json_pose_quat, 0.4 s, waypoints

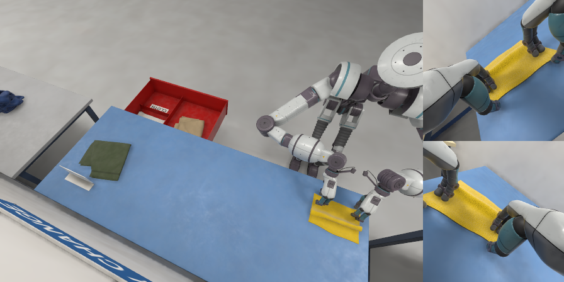R 671 -87 822, 7 0 -100, 100 1 7, 33, tips 21 31 153, 30 85 155, 6 85 155. L 675 101 822, 7 -1 -100, -98 17 -7, 33, tips 21 -32 153, 30 -85 155, 6 -85 155. Base. Camera 1254 -514 2011, -49 -22 -84, -39 92 -2
{"right": {"position": [0.671, -0.087, 0.822], "rotation": [0.025, 0.703, 0.711, 0.026], "gripper": 0.033, "thumb": [0.021, 0.031, 0.153], "index": [0.030, 0.085, 0.155], "middle": [0.006, 0.085, 0.155]}, "left": {"position": [0.675, 0.101, 0.822], "rotation": [0.023, -0.642, 0.766, -0.025], "gripper": 0.033, "thumb": [0.021, -0.032, 0.153], "index": [0.030, -0.085, 0.155], "middle": [0.006, -0.085, 0.155]}, "base": [0.000, 0.000, 0.000]}

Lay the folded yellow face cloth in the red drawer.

{"right": {"position": [0.675, -0.088, 0.818], "rotation": [0.030, 0.702, 0.711, 0.028], "gripper": 0.001, "thumb": [0.023, 0.057, 0.146], "index": [0.030, 0.068, 0.150], "middle": [0.006, 0.076, 0.152]}, "left": {"position": [0.678, 0.100, 0.819], "rotation": [0.030, -0.642, 0.766, -0.034], "gripper": 0.008, "thumb": [0.023, -0.050, 0.149], "index": [0.030, -0.072, 0.152], "middle": [0.006, -0.078, 0.152]}}
